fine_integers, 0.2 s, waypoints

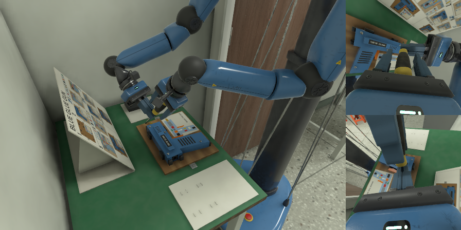R 502 -73 936, -39 68 -62, 87 50 0, 5. L 485 -43 980, 29 -50 -82, 28 -77 57, 58. Base. Camera 661 542 1432, -28 -73 -62, -93 37 -1
50180,-7314,93570,-11510,-19929,-5571,503,48486,-4287,98005,25038,4856,2623,5789,0,0,0

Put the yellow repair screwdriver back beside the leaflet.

50189,-7323,93591,-11507,-19920,-5577,0,47918,-3352,99672,25035,4838,2640,5789,-6,3,-1
